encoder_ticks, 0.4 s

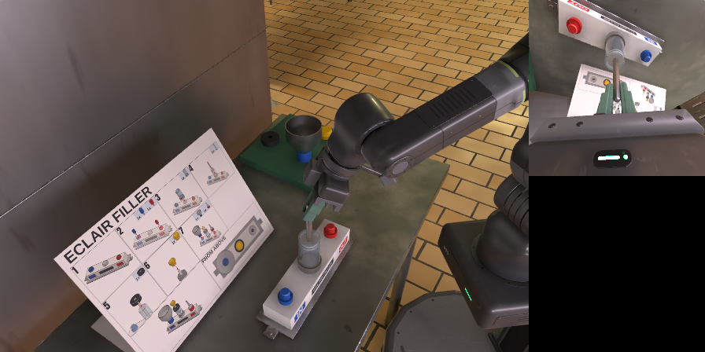R joints -14 14 96 -12 49 30, 534 15 1063, 38 -7 -92, 17 99 0, 11. Torso joints 418. Camera 625 575 1668, -2 -74 -67, -99 8 -7
1891,2213,3136,1913,2610,2384,11,418

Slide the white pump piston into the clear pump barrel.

1892,2250,3191,1891,2520,2412,7,418
